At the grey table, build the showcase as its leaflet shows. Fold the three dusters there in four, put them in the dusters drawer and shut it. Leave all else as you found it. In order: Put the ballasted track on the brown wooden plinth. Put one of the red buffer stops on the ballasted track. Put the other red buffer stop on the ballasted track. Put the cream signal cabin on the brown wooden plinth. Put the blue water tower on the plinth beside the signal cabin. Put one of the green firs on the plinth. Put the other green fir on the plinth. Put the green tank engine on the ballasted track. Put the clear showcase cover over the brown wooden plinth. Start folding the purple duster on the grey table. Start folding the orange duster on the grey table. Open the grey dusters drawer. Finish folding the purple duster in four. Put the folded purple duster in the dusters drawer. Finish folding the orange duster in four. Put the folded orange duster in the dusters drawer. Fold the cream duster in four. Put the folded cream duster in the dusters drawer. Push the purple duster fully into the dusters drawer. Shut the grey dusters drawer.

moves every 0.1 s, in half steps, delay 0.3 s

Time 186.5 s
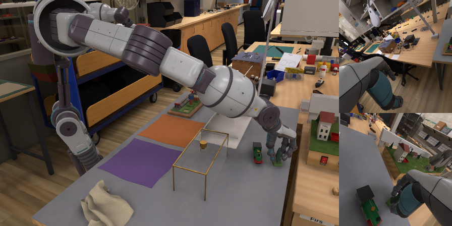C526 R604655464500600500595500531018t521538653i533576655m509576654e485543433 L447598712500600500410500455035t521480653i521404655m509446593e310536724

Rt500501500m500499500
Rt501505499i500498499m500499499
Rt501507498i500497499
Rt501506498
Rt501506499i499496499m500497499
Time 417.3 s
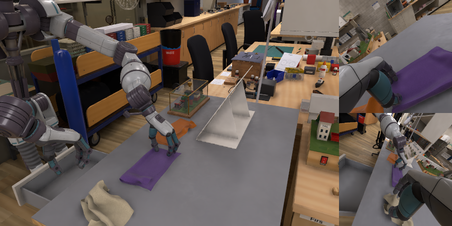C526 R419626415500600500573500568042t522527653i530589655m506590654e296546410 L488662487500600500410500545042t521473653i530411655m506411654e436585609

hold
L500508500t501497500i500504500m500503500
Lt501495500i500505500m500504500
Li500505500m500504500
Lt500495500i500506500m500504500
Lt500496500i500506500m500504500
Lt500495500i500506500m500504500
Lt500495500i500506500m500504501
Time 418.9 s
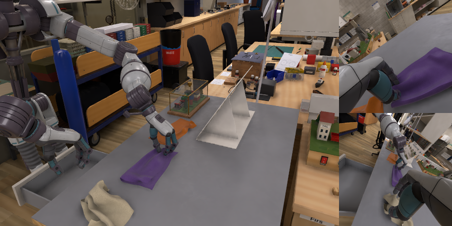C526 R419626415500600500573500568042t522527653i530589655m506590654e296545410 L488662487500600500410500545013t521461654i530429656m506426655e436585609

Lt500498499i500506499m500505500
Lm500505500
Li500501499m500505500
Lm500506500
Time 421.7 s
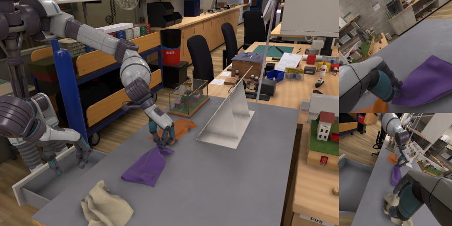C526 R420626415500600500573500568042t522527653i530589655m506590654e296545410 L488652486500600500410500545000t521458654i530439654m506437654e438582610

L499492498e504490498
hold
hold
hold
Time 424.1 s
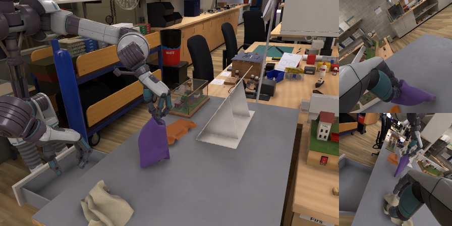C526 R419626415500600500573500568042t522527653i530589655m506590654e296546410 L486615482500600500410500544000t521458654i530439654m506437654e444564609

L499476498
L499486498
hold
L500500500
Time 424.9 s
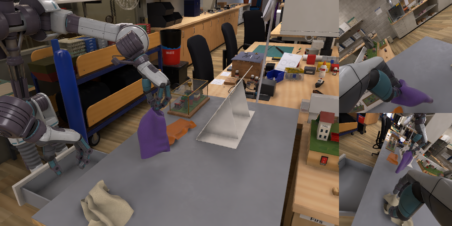C526 R419626415500600500573500568042t522527653i530589655m506590654e296546410 L485607481500600500410500544000t521458654i530439654m506437654e444561608

hold
hold
hold
hold
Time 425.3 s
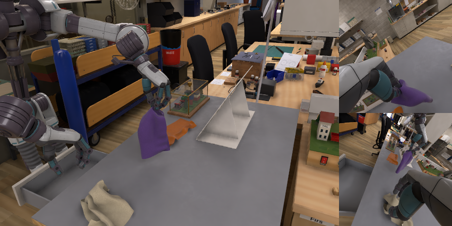C526 R419626415500600500573500568042t522527653i530589655m506590654e296546410 L485607481500600500410500544000t521458654i530439654m506437654e444561608

hold
hold
hold
hold
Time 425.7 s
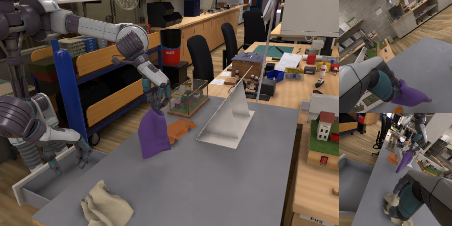C526 R419626415500600500573500568042t522527653i530589655m506590654e296546410 L485607481500600500410500544000t521458654i530439654m506437654e444561608

hold
hold
hold
hold
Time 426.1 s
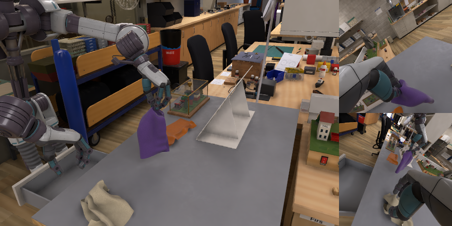C526 R419626415500600500573500568042t522527653i530589655m506590654e296546410 L485607481500600500410500544000t521458654i530439654m506437654e444561608

hold
hold
hold
hold
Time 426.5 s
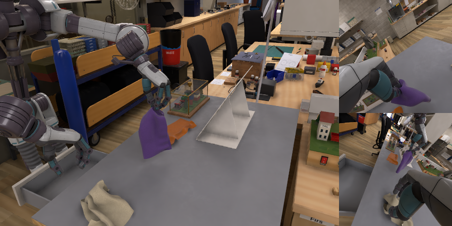C526 R419626415500600500573500568042t522527653i530589655m506590654e296546410 L485607481500600500410500544000t521458654i530439654m506437654e444561608

hold
hold
hold
hold
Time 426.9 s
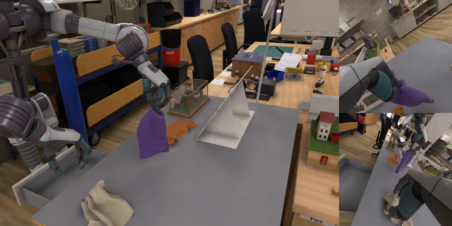C526 R419626415500600500573500568042t522527653i530589655m506590654e296546410 L485607481500600500410500544000t521458654i530439654m506437654e444561608

hold
hold
hold
hold
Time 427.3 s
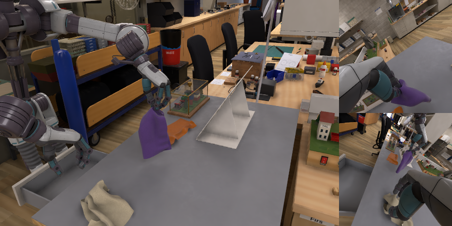C526 R419626415500600500573500568042t522527653i530589655m506590654e296546410 L485607481500600500410500544000t521458654i530439654m506437654e444561608

hold
hold
hold
hold
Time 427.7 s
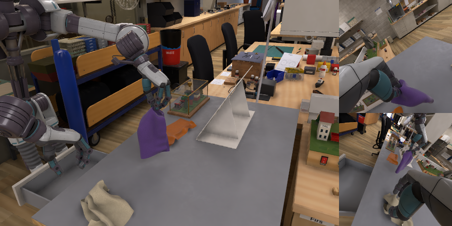C526 R419626415500600500573500568042t522527653i530589655m506590654e296546410 L485607481500600500410500544000t521458654i530439654m506437654e444561608

hold
hold
hold
hold
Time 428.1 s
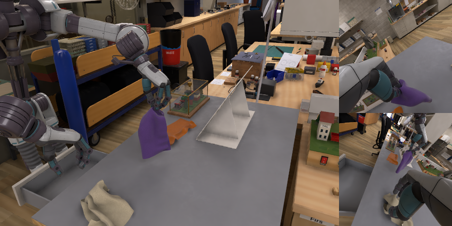C526 R419626415500600500573500568042t522527653i530589655m506590654e296546410 L485607481500600500410500544000t521458654i530439654m506437654e444561608

hold
hold
hold
hold
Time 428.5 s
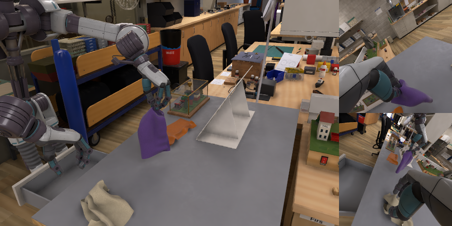C526 R419626415500600500573500568042t522527653i530589655m506590654e296546410 L485607481500600500410500544000t521458654i530439654m506437654e444561608

hold
hold
hold
hold
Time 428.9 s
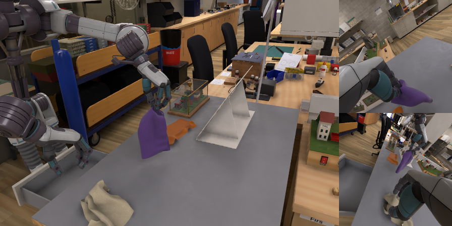C526 R419626415500600500573500568042t522527653i530589655m506590654e296546410 L485607481500600500410500544000t521458654i530439654m506437654e444561608

hold
hold
hold
hold
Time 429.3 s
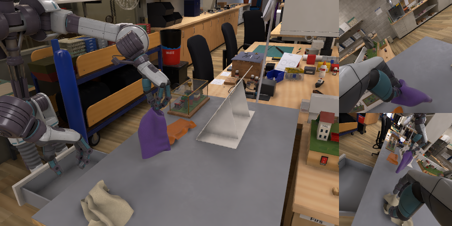C526 R419626415500600500573500568042t522527653i530589655m506590654e296546410 L485607481500600500410500544000t521458654i530439654m506437654e444561608

hold
hold
hold
hold
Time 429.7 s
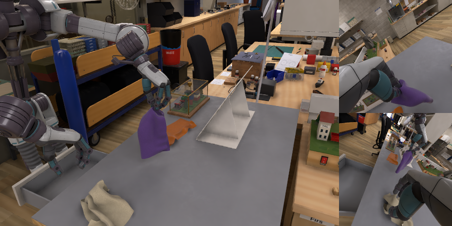C526 R419626415500600500573500568042t522527653i530589655m506590654e296546410 L485607481500600500410500544000t521458654i530439654m506437654e444561608

hold
hold
hold
hold
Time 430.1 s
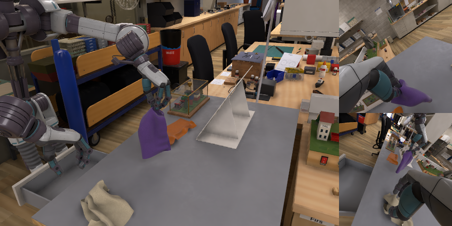C526 R419626415500600500573500568042t522527653i530589655m506590654e296546410 L485607481500600500410500544000t521458654i530439654m506437654e444561608

hold
hold
L501500502500504500500
L504502505500510500500
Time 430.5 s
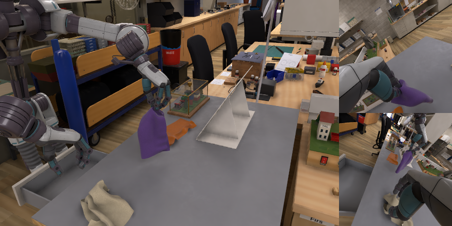C526 R419626415500600500573500568042t522527653i530589655m506590654e296546410 L485607481500600500410500544000t521458654i530439654m506437654e444561608

L509504509500514500500
L510504511500518500500
L508502512500520500500
L511502513498522501500e504494527
L511504515498522501500
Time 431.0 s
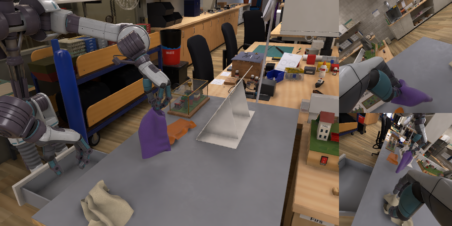C526 R419626415500600500573500568042t522527653i530589655m506590654e296546410 L487607482500600500414500551000t521458654i530439654m506437654e445561611

L511504515500522500500
R500500500 L511506513500522500500
L512504512500522500500
L512502512498522501500
